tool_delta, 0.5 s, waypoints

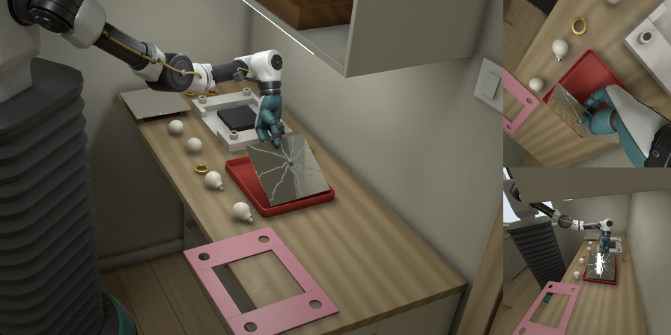R 122 913 1503, 43 38 -82, -34 91 24, 0, tips 17 46 122, 23 62 124, 7 58 124, -10 43 56, -22 42 51. Base. Camera 1033, 3 55 83, 100 -6 0

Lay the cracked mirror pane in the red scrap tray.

R486563507475496501500t499521489i499494498m499489495r500500500l500500500 B500500500
